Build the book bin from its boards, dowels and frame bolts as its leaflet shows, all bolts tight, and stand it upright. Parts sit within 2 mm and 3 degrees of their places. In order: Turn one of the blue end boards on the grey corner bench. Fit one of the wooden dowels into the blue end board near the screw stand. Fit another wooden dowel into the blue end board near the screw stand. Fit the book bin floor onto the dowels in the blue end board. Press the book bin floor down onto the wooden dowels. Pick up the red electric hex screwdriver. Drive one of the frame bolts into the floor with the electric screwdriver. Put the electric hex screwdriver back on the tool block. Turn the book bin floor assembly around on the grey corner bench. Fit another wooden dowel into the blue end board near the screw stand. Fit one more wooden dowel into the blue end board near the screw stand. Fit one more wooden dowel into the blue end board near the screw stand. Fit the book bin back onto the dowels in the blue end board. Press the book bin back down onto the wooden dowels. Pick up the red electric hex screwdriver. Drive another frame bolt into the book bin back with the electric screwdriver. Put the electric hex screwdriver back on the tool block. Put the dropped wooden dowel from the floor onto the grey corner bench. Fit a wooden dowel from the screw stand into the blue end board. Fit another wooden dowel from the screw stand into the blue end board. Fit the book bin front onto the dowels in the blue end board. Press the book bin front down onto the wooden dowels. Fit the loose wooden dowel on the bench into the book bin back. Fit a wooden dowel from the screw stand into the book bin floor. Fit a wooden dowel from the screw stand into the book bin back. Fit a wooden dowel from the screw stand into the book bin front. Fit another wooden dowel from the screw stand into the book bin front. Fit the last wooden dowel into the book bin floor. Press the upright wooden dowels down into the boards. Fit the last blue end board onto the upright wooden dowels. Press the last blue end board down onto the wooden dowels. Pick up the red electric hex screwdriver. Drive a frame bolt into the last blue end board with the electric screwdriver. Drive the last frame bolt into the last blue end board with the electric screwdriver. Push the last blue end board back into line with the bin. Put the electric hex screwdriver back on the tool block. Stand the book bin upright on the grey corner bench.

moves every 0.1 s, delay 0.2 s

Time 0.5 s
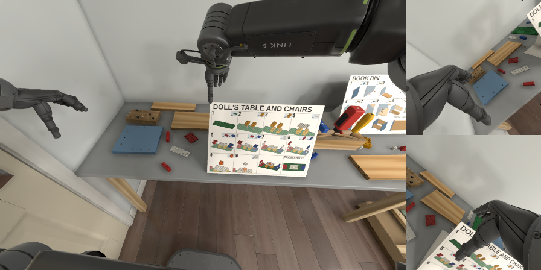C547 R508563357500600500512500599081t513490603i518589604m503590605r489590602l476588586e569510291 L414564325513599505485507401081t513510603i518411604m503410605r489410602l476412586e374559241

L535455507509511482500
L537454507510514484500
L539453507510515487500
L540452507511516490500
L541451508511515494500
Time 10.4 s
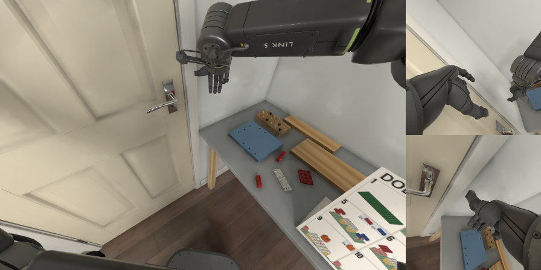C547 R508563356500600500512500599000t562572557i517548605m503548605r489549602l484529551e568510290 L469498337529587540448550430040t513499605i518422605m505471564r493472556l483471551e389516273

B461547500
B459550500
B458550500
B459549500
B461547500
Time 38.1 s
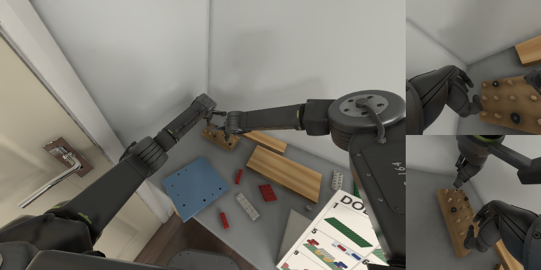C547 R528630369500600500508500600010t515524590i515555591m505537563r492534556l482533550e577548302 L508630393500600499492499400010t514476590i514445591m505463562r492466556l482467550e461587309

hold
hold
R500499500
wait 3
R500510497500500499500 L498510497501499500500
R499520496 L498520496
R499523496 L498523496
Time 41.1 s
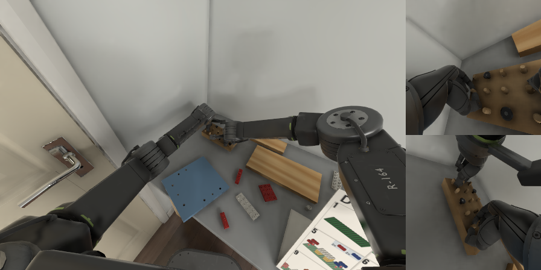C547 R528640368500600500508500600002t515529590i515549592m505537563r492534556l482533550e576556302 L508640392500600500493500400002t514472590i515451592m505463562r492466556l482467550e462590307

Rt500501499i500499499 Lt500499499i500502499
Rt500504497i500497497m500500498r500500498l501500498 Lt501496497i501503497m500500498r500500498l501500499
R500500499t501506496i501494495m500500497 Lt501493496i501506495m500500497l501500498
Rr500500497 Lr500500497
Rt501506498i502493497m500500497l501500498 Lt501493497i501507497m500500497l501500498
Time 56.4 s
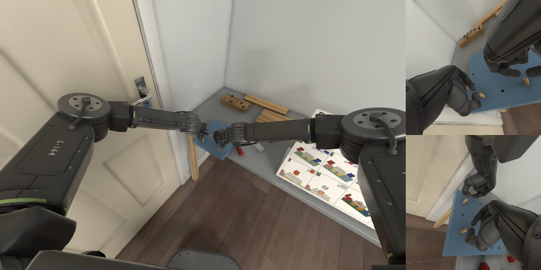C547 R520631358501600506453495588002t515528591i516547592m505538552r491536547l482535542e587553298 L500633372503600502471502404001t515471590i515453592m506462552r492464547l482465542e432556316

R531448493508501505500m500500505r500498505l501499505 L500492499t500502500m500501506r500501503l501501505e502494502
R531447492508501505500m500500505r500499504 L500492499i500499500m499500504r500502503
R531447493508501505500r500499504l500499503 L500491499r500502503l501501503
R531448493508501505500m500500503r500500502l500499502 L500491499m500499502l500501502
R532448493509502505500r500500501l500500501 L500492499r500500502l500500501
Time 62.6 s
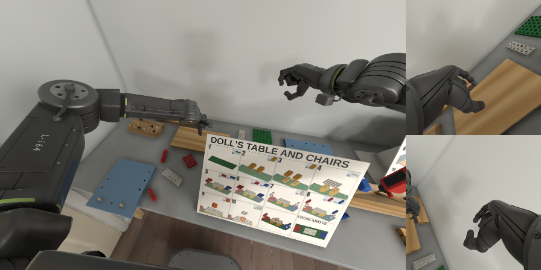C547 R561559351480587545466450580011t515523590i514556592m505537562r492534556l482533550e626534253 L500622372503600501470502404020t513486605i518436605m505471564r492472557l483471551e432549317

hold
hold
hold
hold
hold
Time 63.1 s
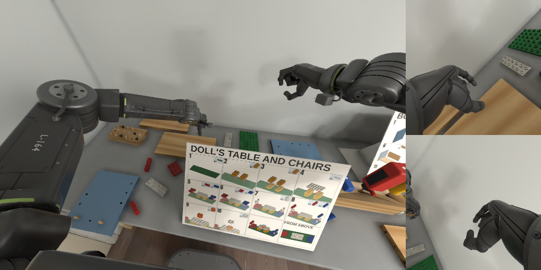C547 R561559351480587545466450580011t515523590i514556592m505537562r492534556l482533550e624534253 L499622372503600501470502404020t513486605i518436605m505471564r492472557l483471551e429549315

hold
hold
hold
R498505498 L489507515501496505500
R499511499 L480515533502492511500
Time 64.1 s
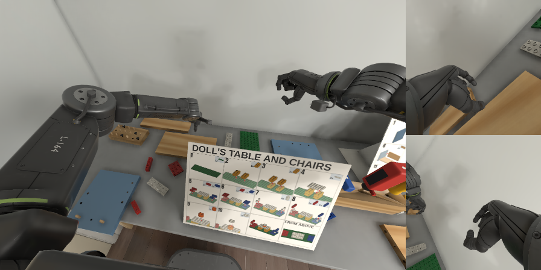C547 R561564352480587545466450580011t515523590i514556592m505537562r492534556l482533550e624536254 L492628385488599503481501402020t513486605i518436605m505471564r492472557l483471551e438554317

hold
hold
R498499498500500499500
L498499499501500501500
L499500499
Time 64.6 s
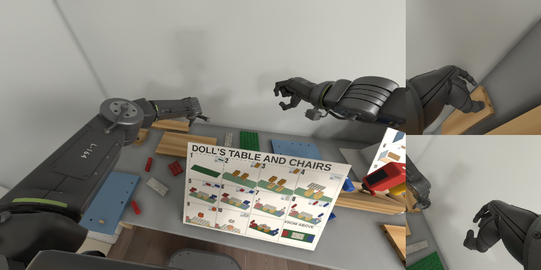C547 R561568352480586546467450580011t515523590i514556592m505537562r492534556l482533550e625538254 L484634398474596504491502400020t513486605i518436605m505471564r492472557l483471551e449562317

hold
L500501499
L499507498
L499516498
L499522498
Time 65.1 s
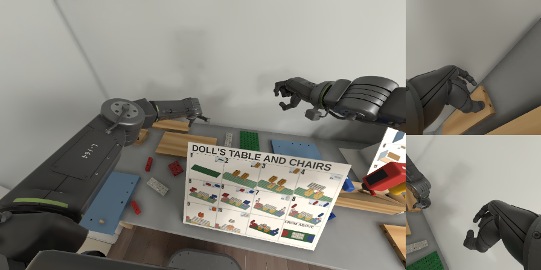C547 R561568352481587546466450580011t515523590i514556592m505537562r492534556l482533550e625538254 L484634398473596505491503400020t513486605i518436605m505471564r492472557l483471551e450562317

L499523498
L499516498
hold
hold
hold
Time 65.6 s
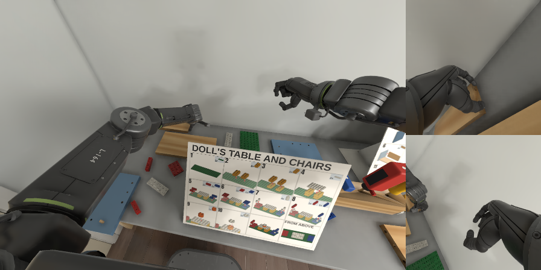C547 R561568352481587546466450580011t515523590i514556592m505537562r492534556l482533550e625538254 L484642398473596505491503400020t513486605i518436605m505471564r492472557l483471551e453568316

hold
L492499500
L485499501
L478499503
L474499504t499500500
L471499504t498500499
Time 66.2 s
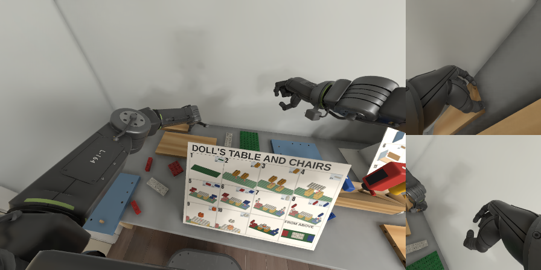C547 R561568352481587546466450580011t515523590i514556592m505537562r492534556l482533550e625538255 L482643398473596505491503400020t513486605i518436605m505471564r492472557l483471551e452568316

L471499504
L471499504
L471499504
L472499504
L472499504t500500501
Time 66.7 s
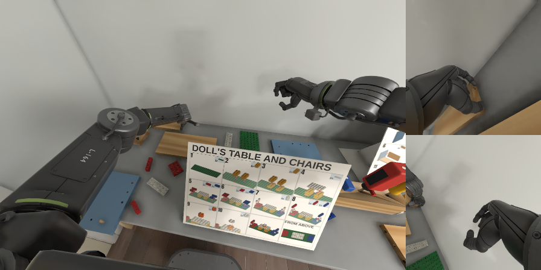C547 R561568352481587546466450580011t515523590i514556592m505537562r492534556l482533550e625538254 L471643400473596505491503400020t512486604i518436605m505471564r492472557l483471551e444568316

L472499504
L472499504t501500501
L471499504
L473499503i500499500
L481499502
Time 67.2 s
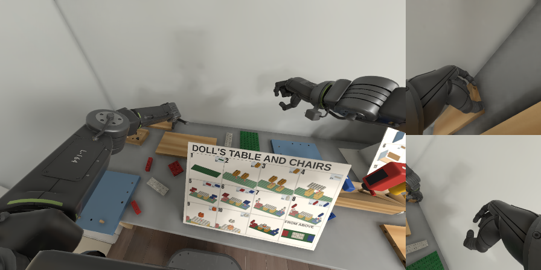C547 R561568352481587546466450580011t515523590i514556592m505537562r492534556l482533550e625538255 L460643403473596505491503400020t512486605i518436605m505471564r492472557l483471551e438569316

hold
hold
hold
Li500501500
L500498498
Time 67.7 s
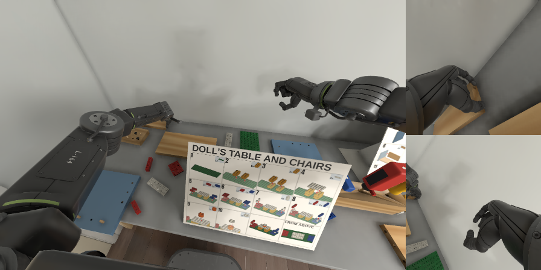C547 R561568352481587546466450580011t515523590i514556592m505537562r492534556l482533550e625538255 L451643404473596505491503400020t513486605i518435605m505471564r492472557l483471551e435569315

L502492498i500502500
L504484497i500501500e498487502
L506474493501503501500i500499500
L506469489502506502500i500499500
L507474481504511503500
L508484475506516504500
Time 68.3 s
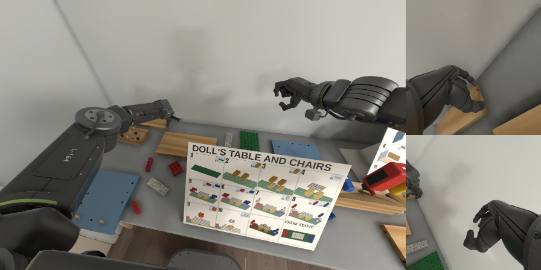C547 R561568352481587546466450580011t515523590i514556592m505537562r492534556l482533550e625538254 L453639404473596506490503401020t513486605i518437605m505471564r492472557l483471551e433565315

L510491471507519505500
L511495469507521505500
L512495469506521505500
L512495469506521505500e476493489
L511496469507521505500e478494489
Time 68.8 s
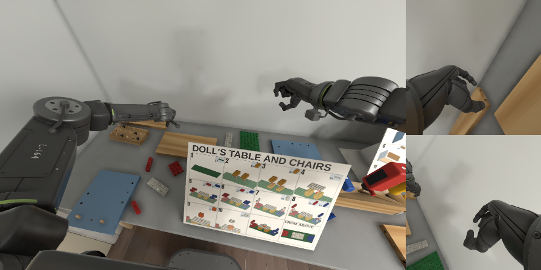C547 R561568352481587546466450580011t515523590i514556592m505537562r492534556l482533550e625538255 L457631395469593521468510406020t513486605i518436605m505471564r492472557l483471551e420557312

L511496469507521505500
L511496469507521505500
L511496469507520505500
L511496469507520505500
L510496469507521505500
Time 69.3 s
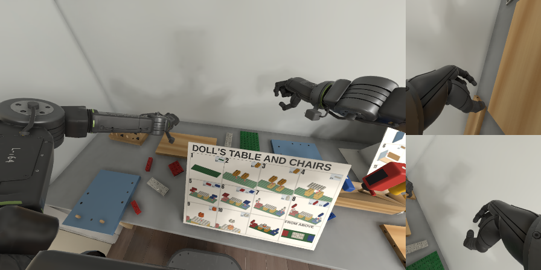C547 R561568352481587546466450580011t515523590i514556592m505537562r492534556l482533550e625538255 L462629382471587540439516422020t513486605i518436605m505471564r492472557l483471551e409555307

L510496470507521505500
L510496470507521506500
L510496470508521506500
L510496470508521505500
L510496471507520505500e487498489
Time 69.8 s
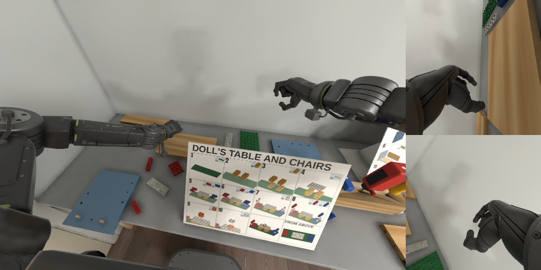C547 R561568352481587546466450580011t515523590i514556592m505537562r492534556l482533550e625538255 L467627370479580557417517446020t513486605i518436605m505471564r492472557l483471551e401556301

L510495471507520505500
L510495471507520505500
L510496471507521505500
L510496471507521505500
L509496471507521506500
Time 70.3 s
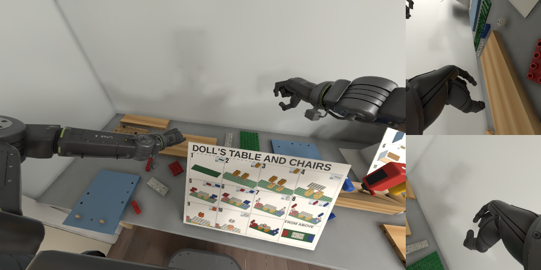C547 R561568352481587546466450580011t515523590i514556592m505537562r492534556l482533550e625538255 L472625359491572569405515473020t513486605i518436605m505471564r492472557l483471551e395556295

L509495471507520506500
L509495473507519505500
L507497481505514503500
hold
hold
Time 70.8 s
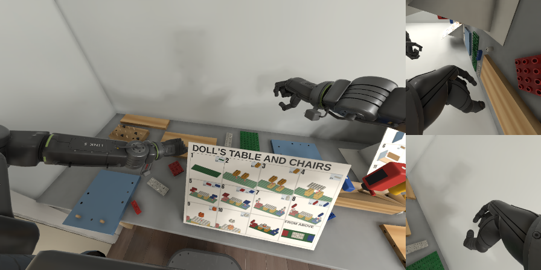C547 R561568352481587546466450580011t515523590i514556592m505537562r492534556l482533550e625538255 L477623346510563577400506507020t513486605i518436605m505471564r492472557l483471551e391556291

hold
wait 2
Lt500504500i500493500
Lt500513500i500487500
hold
hold
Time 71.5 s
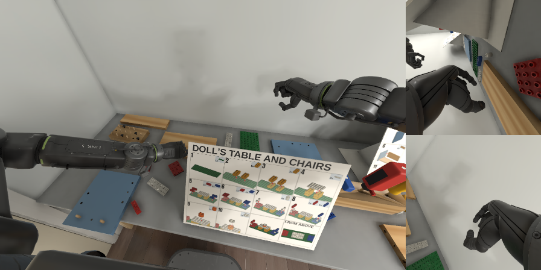C547 R561568352481587546466450580011t515523590i514556592m505537562r492534556l482533550e625538255 L478623344514562577401505514021t513486605i518435605m505471564r492472557l483471551e390556290

hold
hold
hold
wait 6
R499499500 L500517500
R499498500 L500533500e505526503
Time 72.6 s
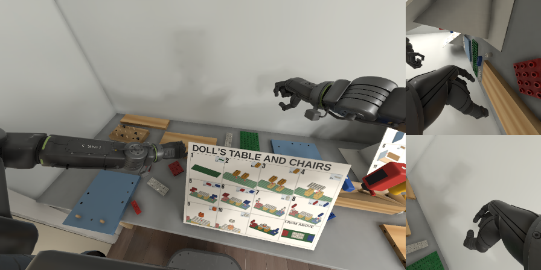C547 R561568352481587546466450580011t515523590i514556592m505537562r492534556l482533550e625538255 L478623344514562577401505514039t513499605i518423605m505471564r492472557l483471551e390556290

L499532499e505523503
Le504513502
hold
hold
hold
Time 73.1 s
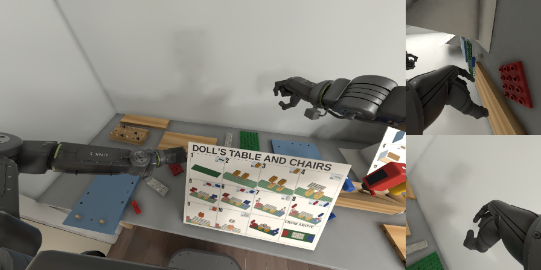C547 R561568352481587546466450580011t515523590i514556592m505537562r492534556l482533550e625538255 L478631344514562577401505514039t513499605i518423605m505471564r492472557l483471551e392563291

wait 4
R500499499
hold
hold
L500509501
L500519501501499500500
L501527502
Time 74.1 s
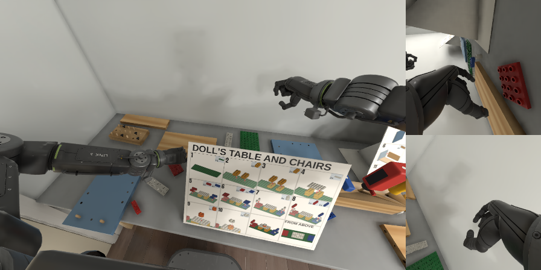C547 R561567352481587546466450580011t515523590i514556592m505537562r492534556l482533550e625538255 L478632344514562577401505514039t513499605i518423605m505471564r492472557l483471551e392563291

L501527501
L500519500
hold
hold
L500500499
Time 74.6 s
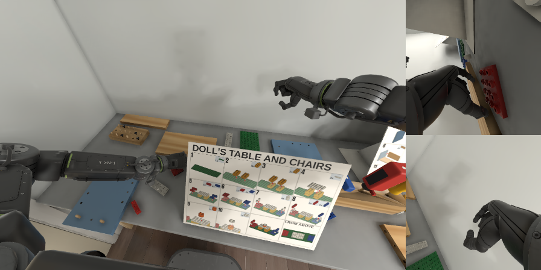C547 R561568352481587546466450580011t515523590i514556592m505537562r492534556l482533550e625538255 L478641345513561578401505513039t513499605i518423605m505471564r492472557l483471551e394571291

hold
L501500501
L502499507
L503499514
L503499522
L504499526t499500499i500499500
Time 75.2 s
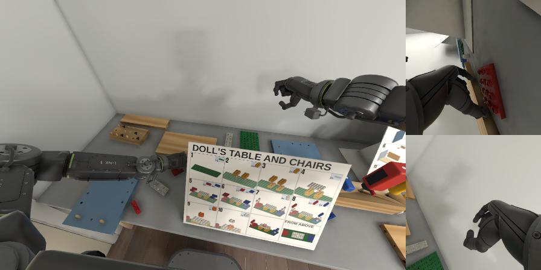C547 R561567352481587546466450580011t515523590i514556592m505537562r492534556l482533550e625538255 L478642346513561578401505513039t513499605i518423605m505471564r492472557l483471551e394572291

R500500500 L505499528t498497499i499499500
L505499528t498494499
L505499528t498493499
L505499528t498496500i499501500
L505499528t498501500i500501500
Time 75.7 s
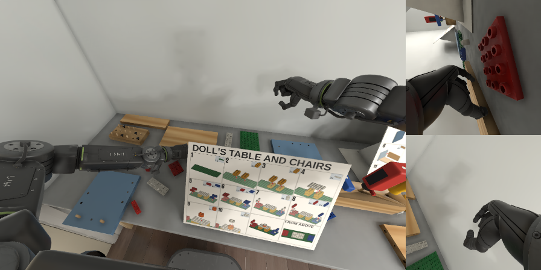C547 R561568353481587546466450580011t515523590i514556592m505537562r492534556l482533550e625538255 L480642358513561578401505513037t513496604i517422605m505471564r492472557l483471551e398573295

L505499528t499505500i501502500
L504499526t500508500i501502500
L504499525t501509500
L503499521t501508499
L503499516t501506499i499500500
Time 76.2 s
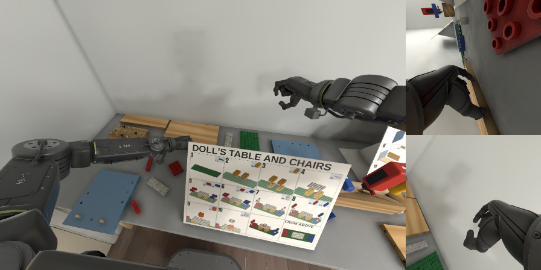C547 R561568352481587546466450580011t515523590i514556592m505537562r492534556l482533550e625538255 L482642370513561578401505513039t512499604i518423605m505471564r492472557l483471551e404577299

L502499512t500501500i498498500
L501499510t500496501i497497500
L501500510t498490501i494496500
Lt496485501i492496500
L502500509t495483501i492496500
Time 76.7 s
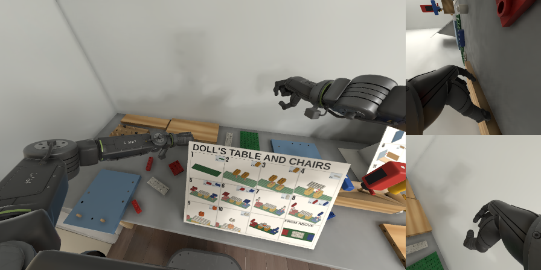C547 R561567353481586546466450580011t515523590i514556592m505537562r492534556l482533550e625538257 L484642376514562577401505514045t515505604i520423605m505471564r492472557l483471551e408579302

Lt495482500
Lt495482500i492499499
Lt495484499i492501498
L502499507
L500498505
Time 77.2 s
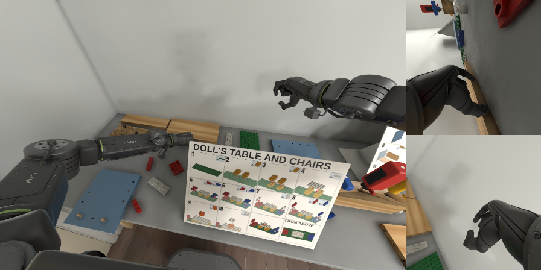C547 R561567353481587546466450580011t515523590i514556592m505537562r492534556l482533550e625538257 L483642376514562577401505514036t517494605i519420606m505471564r492472557l483471551e408579302

L499494505
L500489505
L501482506
L502477507t493520499i501507502
L502473509t491526498i502509503
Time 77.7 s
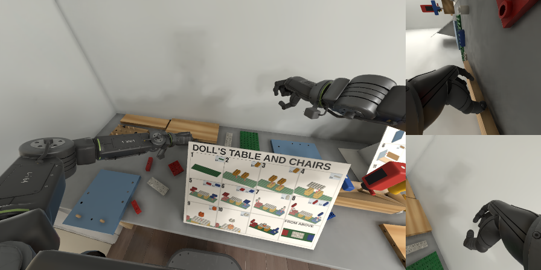C547 R561568353481587546466450580011t515523590i514556592m505537562r492534556l482533550e625538256 L482641375514562577401504514030t516487604i517419604m505471564r492472557l483471551e407577301

L502470512t489525497i503508503
L501468515t485522493i500509502
L501468518t490506496i495508500
L502469521t501494501i492505499
L503470525t508487504i492500498
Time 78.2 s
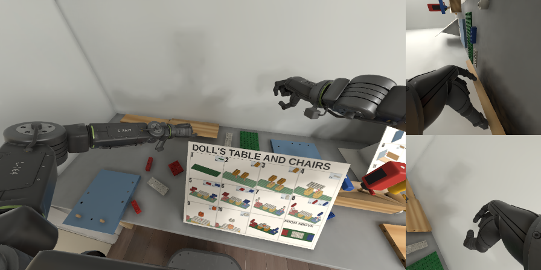C547 R561568353481587546466450580011t515523590i514556592m505537562r492534556l482533550e625538256 L483628377515562577401505515055t504515600i523423607m505471564r492472557l483471551e406567304

L504473528t509487504i492499498
L504475531t506491502i493500497
L504479533t503494501i496500499
L505482534t506490502i502500501e521501511
L506486534t509486502i505500502e522509510
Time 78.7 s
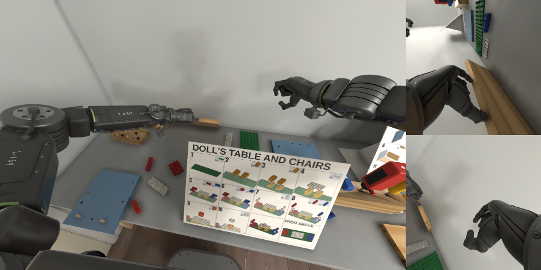C547 R561568353481587546466450580011t515523590i514556592m505537562r492534556l482533550e625538256 L485616388514561578401505514044t510504603i512423603m505471564r492472557l483471551e410558308

L506488533t513482501i505500501
L506492530t515482501i506501501
L505495526t515486500i506502501
L505497521t512493499i502501500
L504498515t510499499i499500500
